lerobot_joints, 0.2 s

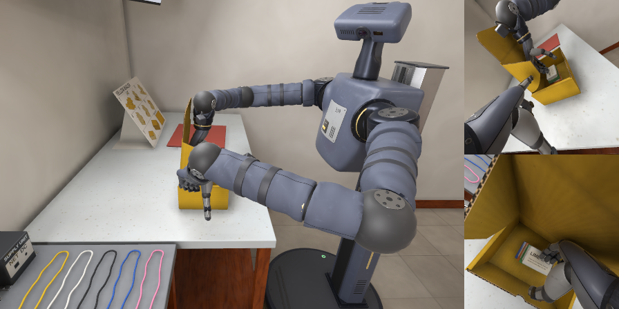R joints 80 16 -77 83 77 -94 66, 520 -2 891, -54 6 -84, 84 1 -54, 60, tips 15 9 124, 21 83 125, 4 84 125, -12 86 122, -27 88 109. L joints 74 60 -74 96 113 -59 -46, 536 218 911, 4 -13 -99, -30 94 -14, 96, tips 17 31 114, 31 -148 91, 5 -40 64, -9 -38 59, -21 -38 54. Torso joints 617. Base. Camera 488 813 1326, -5 -90 -43, -100 4 4
{"right_j1.pos": 80.3, "right_j2.pos": 16.3, "right_j3.pos": -77.4, "right_j4.pos": 82.6, "right_j5.pos": 76.7, "right_j6.pos": -93.7, "right_j7.pos": 66.1, "right_grip.pos": 63, "right_thumb_x.pos": 15.4, "right_thumb_y.pos": 8.6, "right_thumb_z.pos": 124.5, "right_index_x.pos": 20.6, "right_index_y.pos": 83.1, "right_index_z.pos": 125.5, "right_middle_x.pos": 4.2, "right_middle_y.pos": 84.4, "right_middle_z.pos": 124.7, "right_ring_x.pos": -12.0, "right_ring_y.pos": 86.5, "right_ring_z.pos": 121.6, "right_little_x.pos": -27.0, "right_little_y.pos": 87.6, "right_little_z.pos": 109.3, "left_j1.pos": 74.3, "left_j2.pos": 60.5, "left_j3.pos": -73.7, "left_j4.pos": 95.6, "left_j5.pos": 113.4, "left_j6.pos": -59.3, "left_j7.pos": -46.1, "left_grip.pos": 100, "left_thumb_x.pos": 17.0, "left_thumb_y.pos": 31.4, "left_thumb_z.pos": 113.7, "left_index_x.pos": 31.0, "left_index_y.pos": -148.0, "left_index_z.pos": 90.9, "left_middle_x.pos": 5.3, "left_middle_y.pos": -40.1, "left_middle_z.pos": 64.1, "left_ring_x.pos": -9.3, "left_ring_y.pos": -37.8, "left_ring_z.pos": 58.9, "left_little_x.pos": -21.3, "left_little_y.pos": -37.9, "left_little_z.pos": 54.3, "t1.pos": 616.7, "forward.pos": 0.0, "left.pos": 0.0, "turn_left.pos": 0.0}

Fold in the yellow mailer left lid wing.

{"right_j1.pos": 79.4, "right_j2.pos": 16.1, "right_j3.pos": -77.7, "right_j4.pos": 81.4, "right_j5.pos": 77.1, "right_j6.pos": -93.3, "right_j7.pos": 65.2, "right_grip.pos": 75, "right_thumb_x.pos": 15.3, "right_thumb_y.pos": 8.6, "right_thumb_z.pos": 124.5, "right_index_x.pos": 21.6, "right_index_y.pos": 95.1, "right_index_z.pos": 125.3, "right_middle_x.pos": 4.2, "right_middle_y.pos": 94.4, "right_middle_z.pos": 126.1, "right_ring_x.pos": -12.2, "right_ring_y.pos": 88.2, "right_ring_z.pos": 121.9, "right_little_x.pos": -27.0, "right_little_y.pos": 87.3, "right_little_z.pos": 109.1, "left_j1.pos": 75.5, "left_j2.pos": 59.4, "left_j3.pos": -74.7, "left_j4.pos": 99.8, "left_j5.pos": 108.1, "left_j6.pos": -55.4, "left_j7.pos": -36.1, "left_grip.pos": 100, "left_thumb_x.pos": 17.1, "left_thumb_y.pos": 31.2, "left_thumb_z.pos": 113.8, "left_index_x.pos": 29.4, "left_index_y.pos": -149.0, "left_index_z.pos": 89.4, "left_middle_x.pos": 5.3, "left_middle_y.pos": -39.8, "left_middle_z.pos": 64.3, "left_ring_x.pos": -9.5, "left_ring_y.pos": -37.9, "left_ring_z.pos": 59.0, "left_little_x.pos": -20.6, "left_little_y.pos": -37.3, "left_little_z.pos": 54.8, "t1.pos": 615.9, "forward.pos": 0.1, "left.pos": 0.0, "turn_left.pos": 0.0}
